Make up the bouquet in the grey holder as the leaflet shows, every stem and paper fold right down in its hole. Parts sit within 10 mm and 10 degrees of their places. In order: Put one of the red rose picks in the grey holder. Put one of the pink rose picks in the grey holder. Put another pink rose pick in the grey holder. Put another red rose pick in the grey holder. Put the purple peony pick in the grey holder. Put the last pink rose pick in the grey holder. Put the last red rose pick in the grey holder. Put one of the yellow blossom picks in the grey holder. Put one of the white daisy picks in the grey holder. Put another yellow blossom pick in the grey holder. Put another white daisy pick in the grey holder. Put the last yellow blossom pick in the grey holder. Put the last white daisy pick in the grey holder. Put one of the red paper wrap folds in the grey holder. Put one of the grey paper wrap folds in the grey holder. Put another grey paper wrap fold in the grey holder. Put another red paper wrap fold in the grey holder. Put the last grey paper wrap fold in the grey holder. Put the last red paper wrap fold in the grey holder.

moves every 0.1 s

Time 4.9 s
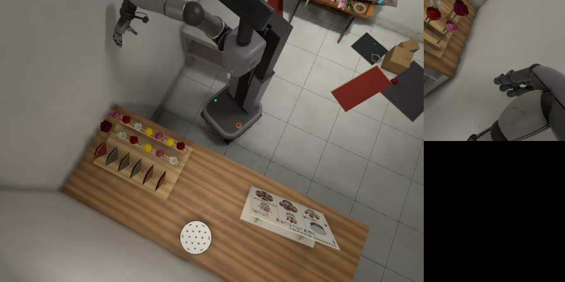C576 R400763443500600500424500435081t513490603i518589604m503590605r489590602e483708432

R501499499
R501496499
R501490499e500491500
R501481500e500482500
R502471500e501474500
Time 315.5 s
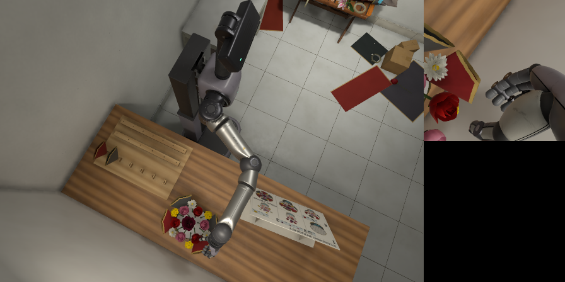C576 R491781208431572500544542421033t513517604i517562605m504562605r490562602e543753289

R450479553487518494500
R450484551486519494500e511494508
R452487548485520494500e506495504
R455491544485520493500e502497501
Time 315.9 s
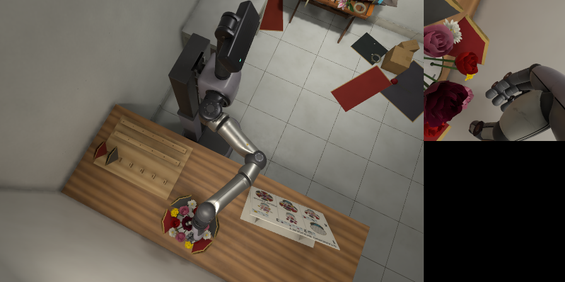C576 R476776224437577502529526408033t513517604i517562605m504562605r490562602e547751292

R457493540485520493500e499495499
R460495537485520492500e497495497
R462495535486520492500e495496495
R464496533486520492500
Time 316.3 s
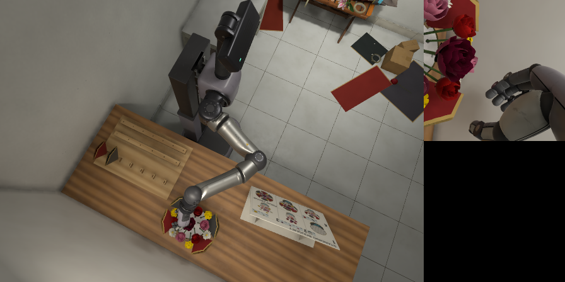C576 R463774235444583502510509401033t513517604i517562605m504562605r490562602e546749292

R465497531486520492500
R466499530485520492500
R467499529485520492500
R468500528486521492500
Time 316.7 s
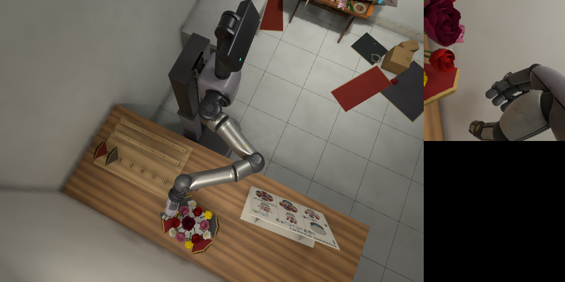C576 R453774244452588499488493401033t513517604i517562605m504562605r490562602e544746290

R468500528486521491500e486492490
R469501527486520491500e484494489
R470501527486520491500
R470501527486520491500
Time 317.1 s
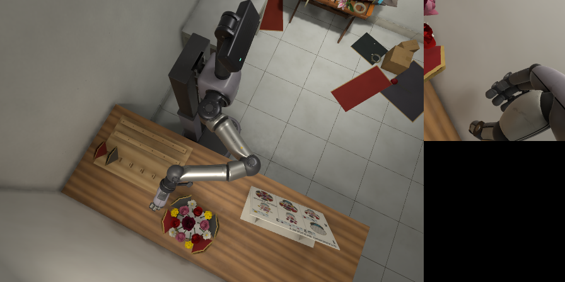C576 R443774252461592495465480408033t513517604i517562605m504562605r490562602e539744286

R470502527486521491500
R471502526487521491500
R471503526487521491500
R471503527487520491500
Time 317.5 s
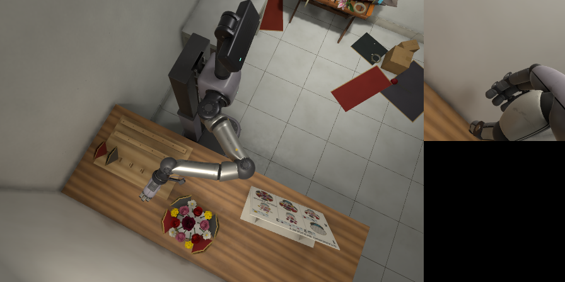C576 R434775260468594490444473422033t513517604i517562605m504562605r490562602e532741283

R471503527487520491500
R471504528487521492500
R470505528487521492500
R470505528487521491500
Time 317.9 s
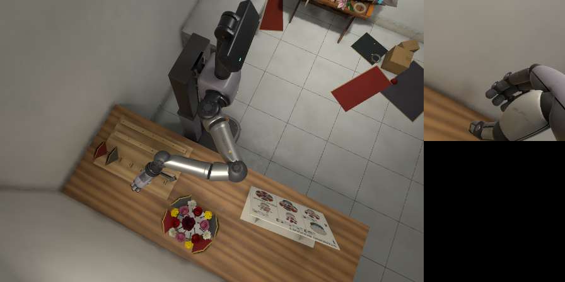C576 R424777268475595482425469441033t513517604i517562605m504562605r490562602e524738280

R470505528487521491500
R469506529487521491500
R469507530488521492500
R468508531488521492500
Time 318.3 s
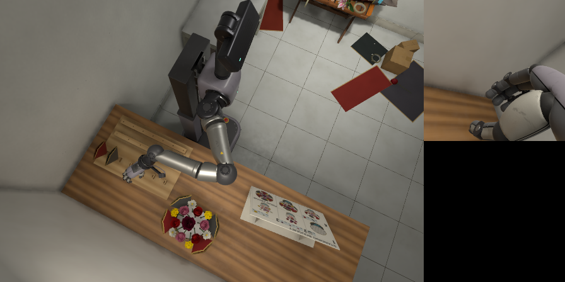C576 R414779277479594474411471464033t513517604i517562605m504562605r490562602e513735277

R467509532488522491500
R466509534488522491500
R464510536488522492500
R462512538488521492500
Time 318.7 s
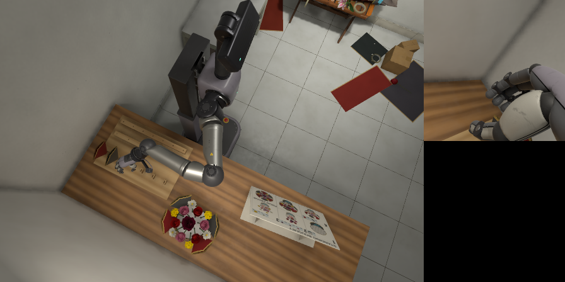C576 R404782287481592467403477490033t513517604i517562605m504562605r490562602e500736276

R460514539488522492500
R457517542488522492500
R455520545488522492500
R453524547488521493500
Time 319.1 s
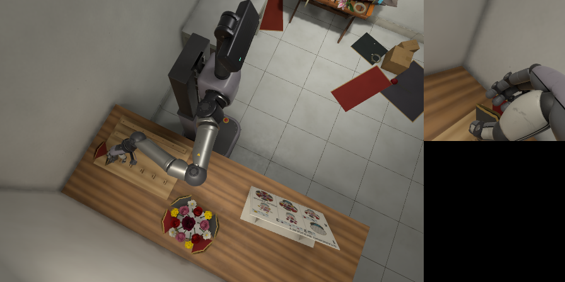C576 R390787299481589459402487516033t513517604i517562605m504562605r490562602e483740277

R453529546489519493500
R457537540490518494500
R463544531492516495500
R473548517494513497500
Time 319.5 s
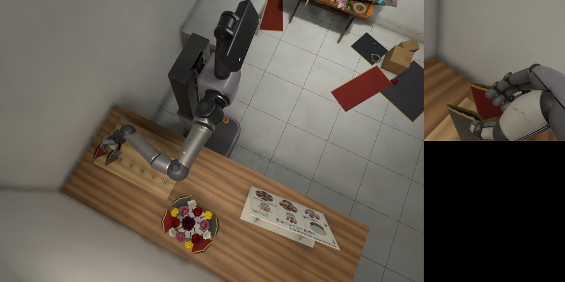C576 R375798311479586453407497536033t513517604i517562605m504562605r490562602e466749283

R482548504496509498500
R489543494497505499500
R493536489
R496528489
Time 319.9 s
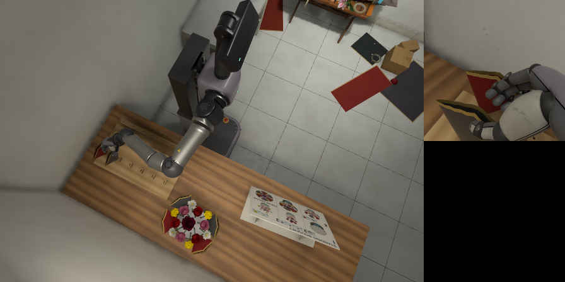C576 R370812311477584451410501543033t513517604i517562605m504562605r490562602e461754286

R497520491
R499511494
R500505497
hold
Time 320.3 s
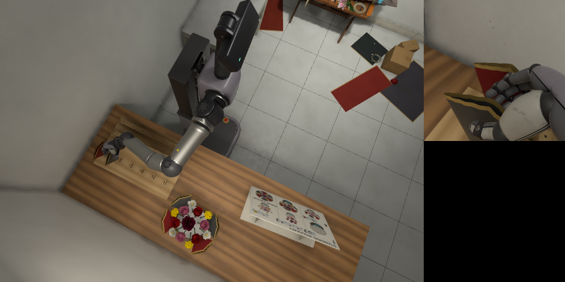C576 R369817309477584451410501543033t513517604i517562605m504562605r490562602e460755287

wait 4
R502499500
hold
hold
R502499500t500505500i500494500m500496500r500495500
hold
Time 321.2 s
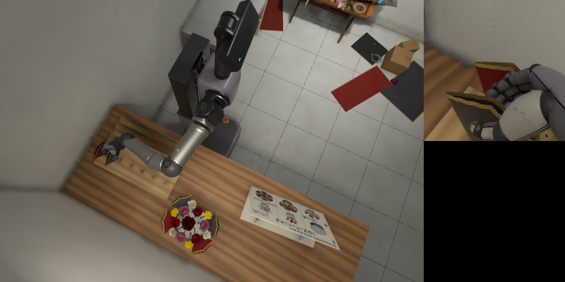C576 R369817309477584451410500543031t513517604i517561606m504561605r490561602e461755287

Rt500505500i500494500m500496500
Rt500504500i500494500m500496500r500495500
Rt500504500i500494500m500496500r500495500
Rt500504500i500494500m500496500
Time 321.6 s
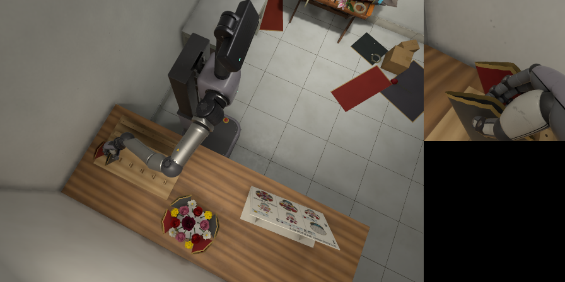C576 R369817309477584451410500543019t513523604i517553606m504556605r490555602e461755287

Rt500504500i500494500m500496500r500495500
Rt500504500i500494500m500496500r500495500
Rt500504500i500494499m500496500
Rt500504500i500494499m500496500r500495500
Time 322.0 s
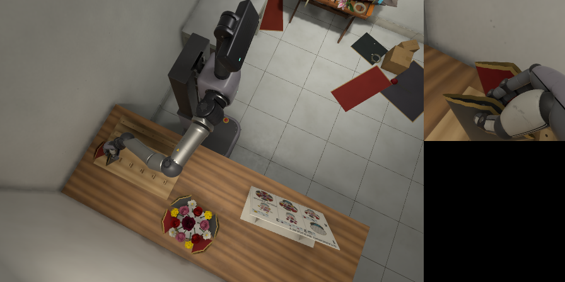C576 R369817309477584451410500543010t513526605i517547606m504551605r490549602e461755287

Rt500499500i500499499m500496500r500495500
Rm500496500r500495500
Rm500495500r500495500
Rm500495500
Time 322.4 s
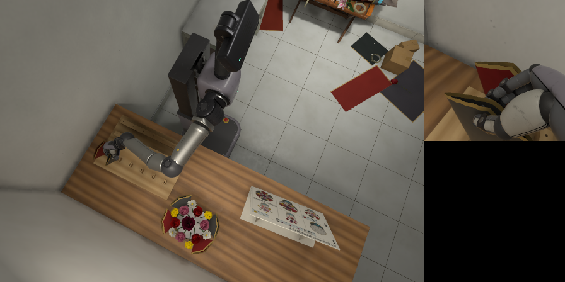C576 R369817309477584451410500543009t513525605i517547605m504546605r490544602e461755287

Rm500495500
Rt501519494i500491497m500497498r500497499
Rt504535483i499482491m500493495r501495498
Rt506544472i498477486m501489492r501493497
